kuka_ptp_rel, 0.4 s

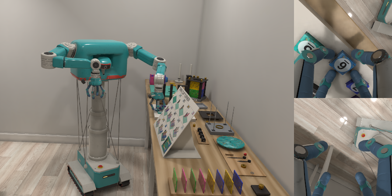R joints 71 55 -69 114 -96 87 111, 410 -196 127, 0 0 -100, -78 62 0, 67, tips 0 -40 123, 41 0 123, 0 40 123, -40 0 123. L joints 71 33 -72 59 -100 79 -81, 574 205 34, 1 0 -100, -50 -86 0, 40, tips 0 27 123, 27 0 123, 0 -26 123, -27 0 123. Torso joints 471. Base. Camera 2077 -877 665, -80 53 -29, 53 84 6

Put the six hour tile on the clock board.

R: PTP_REL {A1 0.00, A2 0.04, A3 0.01, A4 0.10, A5 -0.01, A6 0.00, A7 0.06}
R: GRIP(67.0)
L: PTP_REL {A1 1.25, A2 1.91, A3 0.48, A4 3.37, A5 0.84, A6 1.91, A7 0.67}
L: GRIP(42.1)
L: SET_index({index_x 0.2, index_y 0.0, index_z 0.8})
L: SET_middle({middle_x 0.0, middle_y -0.9, middle_z -0.3})
L: SET_ring({ring_x -1.7, ring_y 0.0, ring_z 0.8})
